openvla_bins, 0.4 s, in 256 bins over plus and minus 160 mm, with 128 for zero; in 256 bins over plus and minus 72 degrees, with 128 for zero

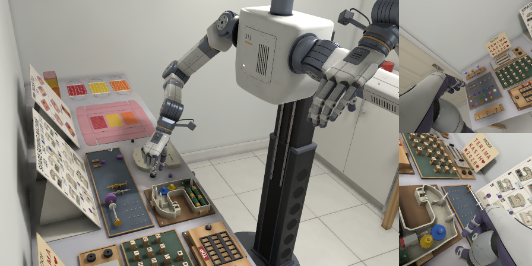R -151 133 1360, -4 88 47, -53 38 -76, 9, tips 15 30 124, 15 64 125, 6 43 74, -10 40 66, -22 39 60. L 277 -44 781, -4 88 48, 85 -22 48, 96, tips 15 12 123, 21 -106 124, 4 -106 125, -13 -107 122, -28 -104 102. Base. Camera 859, 4 -88 -48

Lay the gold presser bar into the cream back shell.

71 129 121 128 88 108 24 128 128 128 128 128 128 128 128 128 128 128 128 128 128 128 128 128 128 128 128 128 255 128 128 128 128 128 128 128 128 128 128 128 128 128 128 128 128 128 128
